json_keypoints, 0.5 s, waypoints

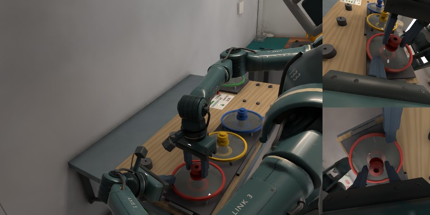R 326 174 940, 0 0 -100, 99 -15 0, 46. L 383 232 922, -17 -84 -52, -98 21 -1, 0. Base. Camera 17 674 1478, 56 -68 -48, -81 -58 -12
{"right": {"points": [326.4, 175.0, 1060.1, 293.7, 179.3, 940.0, 359.1, 169.5, 940.1]}, "left": {"points": [403.6, 332.1, 984.0, 373.3, 233.7, 921.7, 392.9, 229.5, 921.9]}, "base": [0.0, 0.0, 0.000]}

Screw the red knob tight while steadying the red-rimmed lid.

{"right": {"points": [328.1, 175.1, 1059.7, 314.6, 176.5, 939.7, 341.6, 172.8, 939.7]}, "left": {"points": [402.3, 331.1, 973.1, 371.3, 234.5, 908.2, 390.9, 230.4, 908.1]}, "base": [-0.5, -0.3, 0.000]}
